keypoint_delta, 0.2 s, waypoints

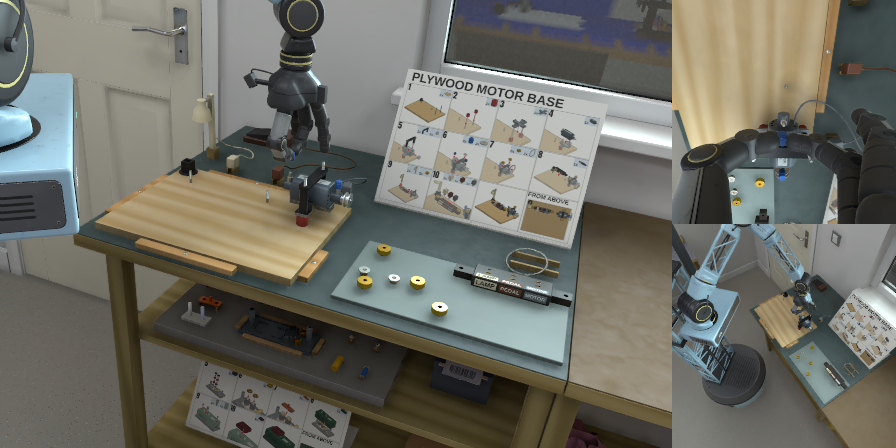R -47 490 1167, 1 100 0, 39 0 92, 6, tips 0 -17 157, 30 95 176, 0 12 159, -30 95 176. Base. Camera 615, 4 48 88, 100 -8 0

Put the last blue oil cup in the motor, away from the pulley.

R500515497504501512500500500t500517490i500500500m500473482r500501500 B500500500
